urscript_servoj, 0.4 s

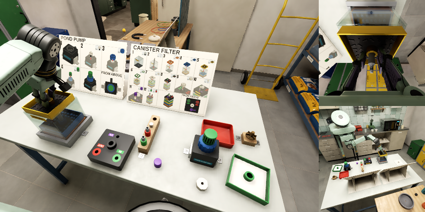R joints -87 104 78 96 103 96 100, 667 420 191, 14 46 -88, -96 29 0, 29. Torso joints 602. Base. Head 0 44. Camera 239 0 556, 73 0 -69, 0 -100 0
servoj([-1.5150, 1.8202, 1.3681, 1.6685, 1.8033, 1.6757, 1.7388])
rq_move(193)
set_torso([0.602])
set_base([0.000, 0.000, 0.0000])
set_head([0.0002, 0.7594])

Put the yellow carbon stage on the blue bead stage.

servoj([-1.5227, 1.7622, 1.4113, 1.7137, 1.8606, 1.6459, 1.7024])
rq_move(255)
